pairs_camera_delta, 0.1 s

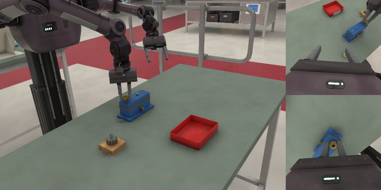R -74 8 1070, 6 91 42, -100 8 -3, 25. L 76 -185 1282, 18 92 -34, -98 14 -15, 82. Base. Camera 552, -6 -91 -42

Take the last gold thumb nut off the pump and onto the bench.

R: position x=-1 y=-1 z=+0 rotation rx=-1.7 ry=-25.0 rz=-11.4 grip=-25 | L: position x=-1 y=+0 z=+0 | base forward=+0 left=+0 turn_left=+0.0
